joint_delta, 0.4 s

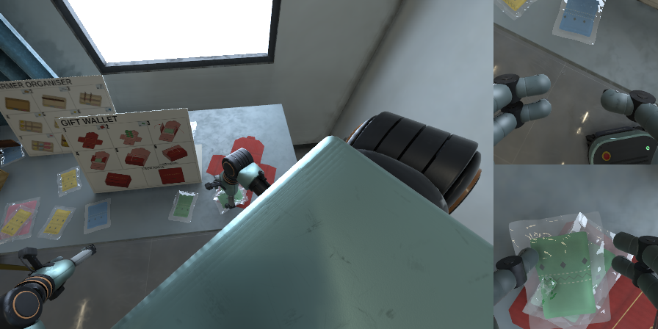R joints -14 -1 109 12 -86 18, 379 -178 806, 16 23 -96, 94 -33 8, 65, tips 0 -42 142, 12 40 143, -12 40 143. L joints -13 15 124 17 -75 87, 468 254 934, 56 -12 -82, -21 -98 0, 40, tips 0 29 130, 12 -28 131, -12 -28 131. Torso joints 803. Base. Camera 101 -44 1548, 37 -34 -86, -68 -74 0

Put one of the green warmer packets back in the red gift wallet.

R500502482503518495501t500500500i500500500m500500500 L500500500500500500501t500500500i500500500m500500500 B500500500
